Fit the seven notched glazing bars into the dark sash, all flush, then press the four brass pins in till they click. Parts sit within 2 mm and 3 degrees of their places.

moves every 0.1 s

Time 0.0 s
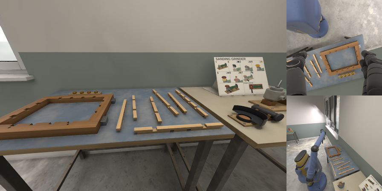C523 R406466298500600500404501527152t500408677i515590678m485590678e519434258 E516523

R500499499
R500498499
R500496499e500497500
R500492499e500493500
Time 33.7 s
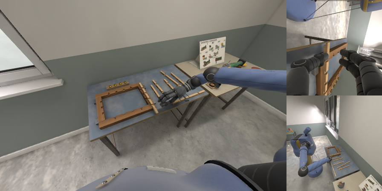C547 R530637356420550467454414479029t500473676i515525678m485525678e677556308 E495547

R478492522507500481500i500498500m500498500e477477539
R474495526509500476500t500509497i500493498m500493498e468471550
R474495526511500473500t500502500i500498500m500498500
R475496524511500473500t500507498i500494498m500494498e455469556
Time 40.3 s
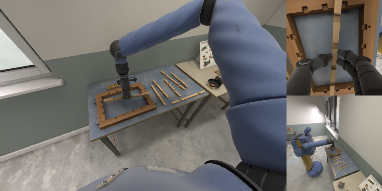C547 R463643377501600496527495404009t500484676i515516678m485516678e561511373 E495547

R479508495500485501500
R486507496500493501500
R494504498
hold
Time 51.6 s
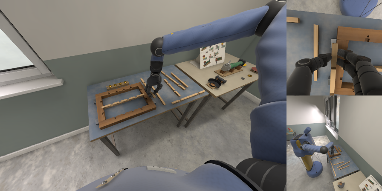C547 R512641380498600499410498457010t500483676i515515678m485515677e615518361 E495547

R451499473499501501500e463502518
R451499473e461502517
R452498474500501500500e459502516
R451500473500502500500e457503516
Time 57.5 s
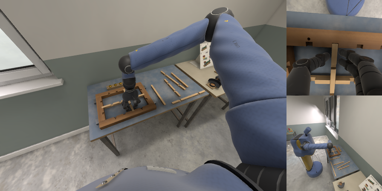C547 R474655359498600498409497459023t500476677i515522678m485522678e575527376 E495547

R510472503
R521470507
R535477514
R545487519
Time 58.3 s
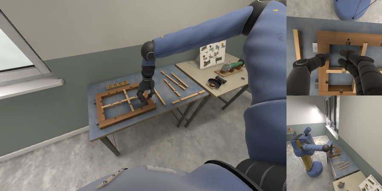C547 R501642370497600498409496459023t500476677i515522678m485522678e607518365 E495547

R550499520
R551499521e544502477
R550498521e539501477
R549498521501501499500e538503477
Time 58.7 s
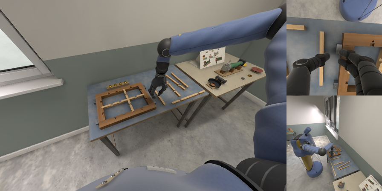C547 R525642381497600497409496459023t500476677i515522678m485522678e626519356 E495547

R549499520e538505476
R551499521e535506476
R550498521501500499500e533505476
R550499520e530506477
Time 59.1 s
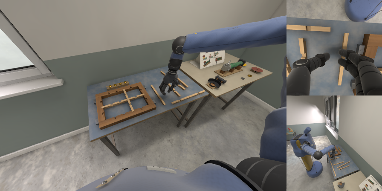C547 R546642390497600498408496460023t500476677i515522678m485522678e641521346 E495547

R549503519e527509479
R548508520e523511482
R540513517e518509486
R532515513
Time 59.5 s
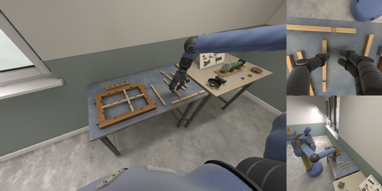C547 R566646399497600498408496460023t500476677i515522678m485522678e650525338 E495547

R520513508
R511509504
R504504501
hold
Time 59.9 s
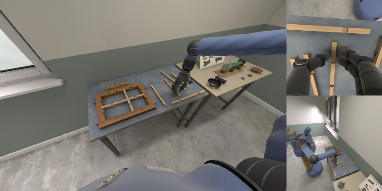C547 R572650401497600498408497460023t500476677i515522678m485522678e652527337 E495547

R499498499501500500500
R499498499
R499500499
R499505500
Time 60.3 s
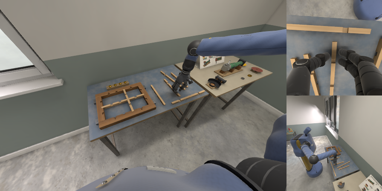C547 R573650402497600499408497460023t500476677i515522678m485522678e652527336 E495547

R498511500
R498514500
R499514499
R500511499
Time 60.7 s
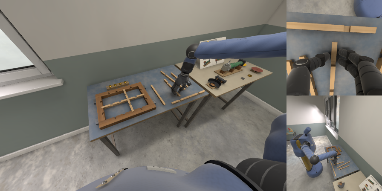C547 R572656402497600499408497460023t500476677i515522678m485522678e652530338 E495547

R500508499
hold
hold
R498500498t500504500i500495500m500496500
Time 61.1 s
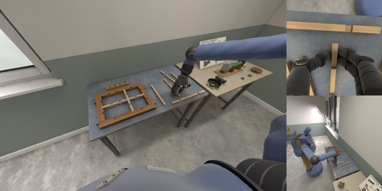C547 R572659402497600499408497460023t500476676i515522678m485522678e652532338 E495547

Rt500505500i500494500m500495500
Ri500494500m500495500
R499500499t500505500i500494500m500495500
Rt500505500i500494499m500495500
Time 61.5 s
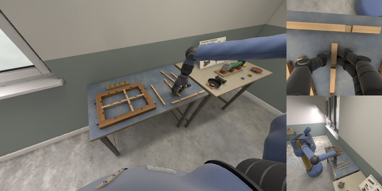C547 R572659402498600499408497460013t500480677i515516679m485517678e652532339 E495547

Rt500501500i500498499m500499500
Rt500511495i500491496m500492496
Rt500522489i500482492m500483492
Rt500530484i500476488m500477489
Ri500476489m500478490
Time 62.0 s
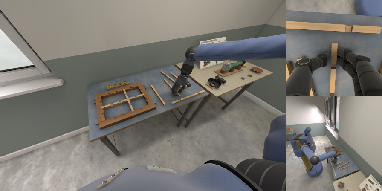C547 R572659402498600499408497460010t500483676i515514678m485515677e652532338 E495547

Rt500528486
hold
hold
R499490499e501495498
R498480498e500489497
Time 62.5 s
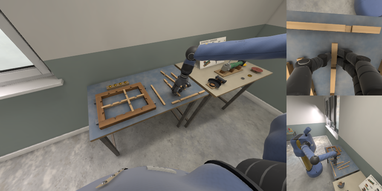C547 R572659402497600499408497460010t500483675i515514678m485515677e652531338 E495547

R494468496
R487462494
R473466488
R459476483e483488513
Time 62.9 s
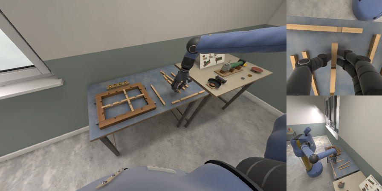C547 R569646400497600499408497460010t500483675i515514678m485515677e651524337 E495547

R452488479e477492519
R450494479e477496520
R450498478e475497521
R450498478e472497522
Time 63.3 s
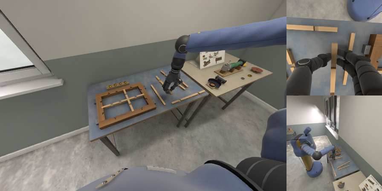C547 R547642391498600499408498460010t500483675i515514678m485515678e640521346 E495547

R450498478e471498522
R449499478e468499523
R449499478e465500523
R449498478499500501500e464500522
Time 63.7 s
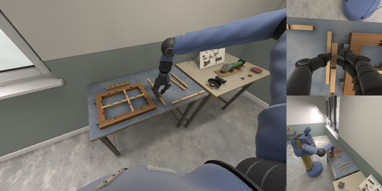C547 R526642382498600499408498460009t500483675i515514678m485515678e625519356 E495547

R450499477e463500521
R450499478
R451499478
R451498478500500500500
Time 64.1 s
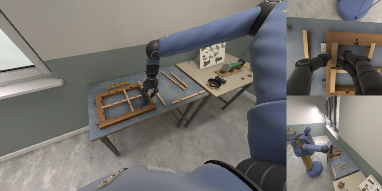C547 R506642372498600498408498460009t500483675i515514678m485515678e608518365 E495547

R449498478e454500518
R449499478e453499516
R450499478e454501514
R451499478e454503512
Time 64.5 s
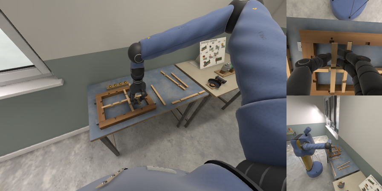C547 R487642364499600499408498460009t500483675i515514678m485515678e586517372 E495547

R451500478e453504511
R451502479e451504509
R456505481
R464508484499500501500
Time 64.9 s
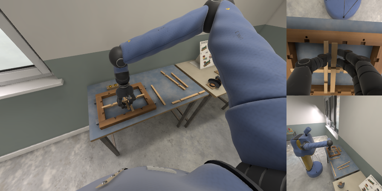C547 R465643355499600499408498460009t500483675i515514678m485515678e565518375 E495547

R477508489
R487507494
R494504497
hold
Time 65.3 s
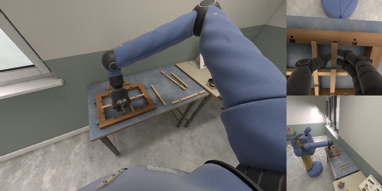C547 R459646352498600498408497460009t500483675i515514678m485515678e558522377 E495547

hold
hold
R500504499
R500509500
R499509500
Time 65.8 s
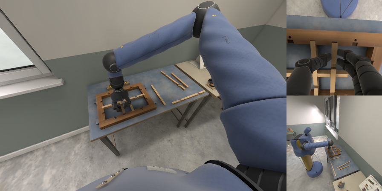C547 R459648352498600498408497460009t500483675i515514678m485515678e559524377 E495547

R499506500
R499503499
R499501498
R499500498
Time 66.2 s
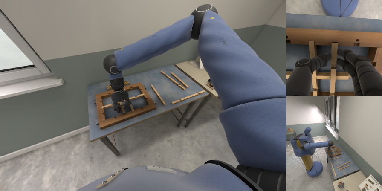C547 R459650352498600497408497460009t500483675i515514678m485515678e558525377 E495547

R499501498
R498503498
R497505498e495502500
R498505499
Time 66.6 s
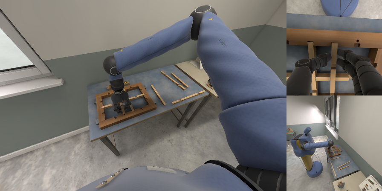C547 R458652351498600498408497460009t500483676i515514678m485515677e557526377 E495547

R498504499
R499502499
R500502500
R501502500
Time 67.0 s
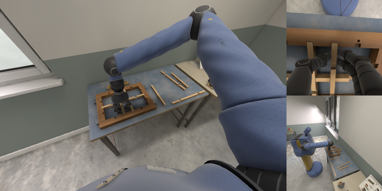C547 R458653352498600498408497460009t500483676i515514678m485515677e557526378 E495547

R501501500
R502499500
R502499500
R501500499t500527487m500477490
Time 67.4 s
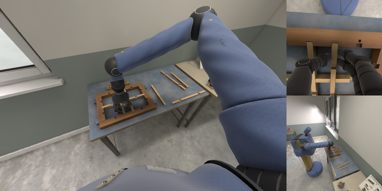C547 R459654352497600498408497460009t500483675i515515678m485515678e558526378 E495547

R500500499
R499500499
R498500498
R498501498
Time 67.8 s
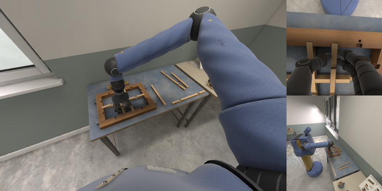C547 R459654352498600498408497460009t500483676i515514678m485515678e557527378 E495547

R498501498
R499501499
R500501499
hold
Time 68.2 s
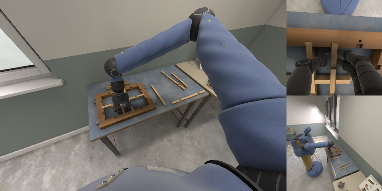C547 R458655352498600498408497460009t500483676i515514678m485515678e557528378 E495547

hold
R500499499
hold
Rt500521490i500482492m500483492
Rt500507498i500494498m500494498
Rt500499500i500501500m500501500
Rt500498500i500502500m500502500
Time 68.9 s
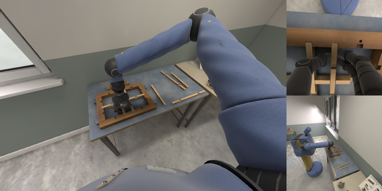C547 R459655352498600498408497460012t500481676i515516679m485516678e557528378 E495547

Rt500497500i500503500m500503500
Rt500496500i500503500m500503500
Rt500495500i500506500m500505500
Rt500498500
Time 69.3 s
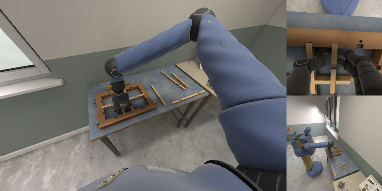C547 R459655352498600498408497460021t500477676i515520679m485520678e557528378 E495547

Ri500503499
Rm500501500
hold
hold
R499490499
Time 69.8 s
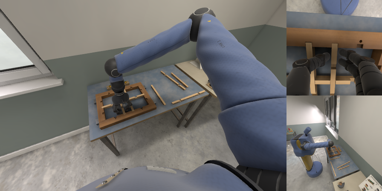C547 R459655352498600498408497460024t500476676i515523678m485523678e557528378 E495547

R501480500
R510472506
R520470513
R532477522500499499500e539484493
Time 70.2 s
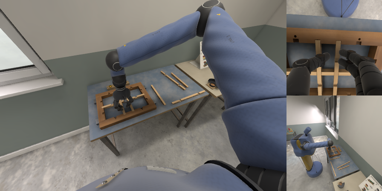C547 R462647354498600498408497460024t500476676i515523678m485523678e565521376 E495547

R542488528e546490492
R546496531500498500500e550494490
R546499531e549498489
R546498532501498499500e548501489
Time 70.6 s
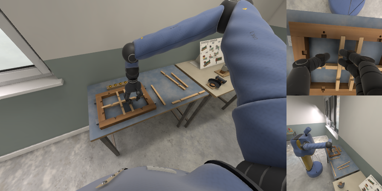C547 R481642368497600498409497458024t500476676i515523678m485523678e584517372 E495547

R546498531501498499500e545502488
R546499531e543502487
R546499532500498500500e541501485
R546499531500498499500
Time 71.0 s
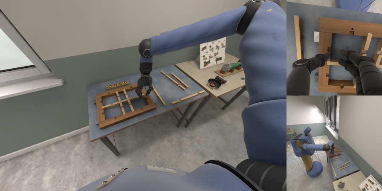C547 R498642380497600498410497456024t500476676i515523678m485523678e603518367 E495547

R547498531501498499500
R546498531501498499500
R546499531501498500500e531502485
R546499532501498500500e528500485
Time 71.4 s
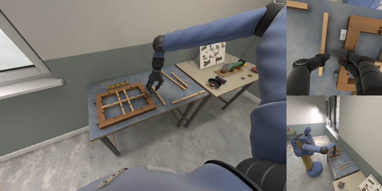C547 R518642394497600497412497453024t500476676i515523678m485523678e617518360 E495547

R547498532501498499500
R546498531501498499500
R546498531501498499500
R546499531501498499500e518502489
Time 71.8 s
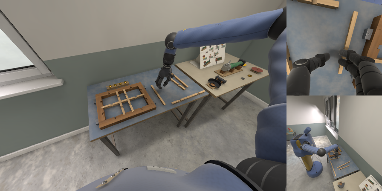C547 R540642409497600498413497450024t500476676i515523678m485523678e628519354 E495547

R546499531e515501490
R546498531501498499500e512502492
R546499530e510504494
R547502531501498500500e508506496
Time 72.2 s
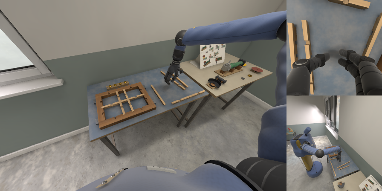C547 R557642421497600498415497448024t500476676i515523678m485523678e633520350 E495547

R544506530
R538512525501499499500
R530515520
R519513513
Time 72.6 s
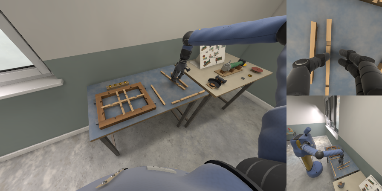C547 R575646434497600498416496446024t500476676i515523678m485523678e635523350 E495547

R510509506
R503504502
hold
hold
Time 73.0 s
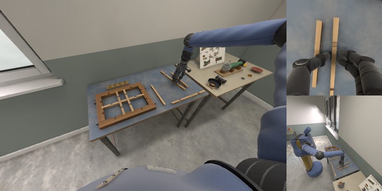C547 R579650437497600498416497446024t500476676i515523678m485523678e635525350 E495547

hold
R500505498
R500511496
R500514497e498509504
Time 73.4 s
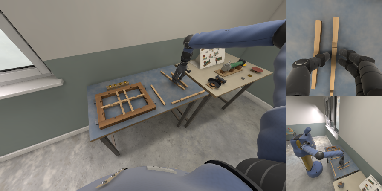C547 R579653436498600498416497446024t500476676i515523678m485523678e636526351 E495547

R499513498e496507505
R499511499
R499508499
hold
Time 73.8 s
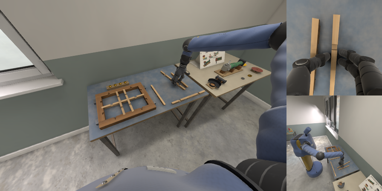C547 R579658436498600498416497446024t500476676i515523678m485523678e635528352 E495547

hold
R499498498t500499500
hold
Rt500503500i500497500m500496500
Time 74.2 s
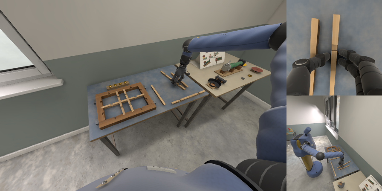C547 R579659436498600499416497446024t500476676i515523678m485523678e635529352 E495547

Rt500504500i500496500m500495500
Rt500504500m500495500
Rt500504500i500496500m500495500
Rt500504500i500496500m500495500
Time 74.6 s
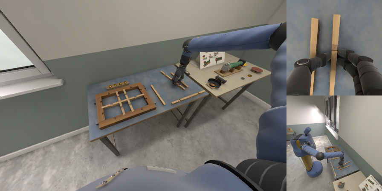C547 R579659436498600498416497446015t500480676i515519678m485517678e635529352 E495547

Rt500499500i500496500m500499500
Rt500499500i500499500
Rt500511496i500493498m500491497
Rt500523490i500486494m500483493
Rt500530484i500479490m500476489
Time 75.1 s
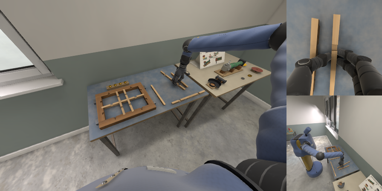C547 R579659436498600498416497446011t500482676i515516678m485516678e635529352 E495547

Rt500528485i500479490
Ri500478490m500476489
Rt500527486
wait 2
R499489499
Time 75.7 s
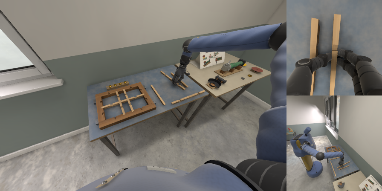C547 R579659436498600498416497446009t500484675i515516677m485515678e635529352 E495547

R498479499
R494466496500499500500
R486460490500498500500
R473466482500493500500e496482498
